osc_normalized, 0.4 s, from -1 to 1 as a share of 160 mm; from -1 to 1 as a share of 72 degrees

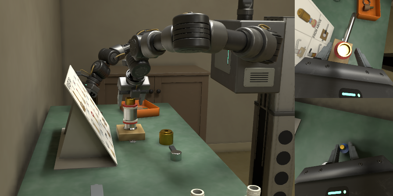R 750 -232 857, 52 34 -79, 55 -83 0, 28. L 520 109 957, 10 -61 -79, -99 -16 0, 72. Base. Camera 591 1472 1281, -10 -97 -22, -100 10 1

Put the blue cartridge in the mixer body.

[-0.094, 0.143, 0.254, 0.001, 0.001, 0.022, 0.99, -0.036, 0.249, 0.174, 0.003, 0.002, 0.031, -0.30, 0.000, 0.000, 0.000]
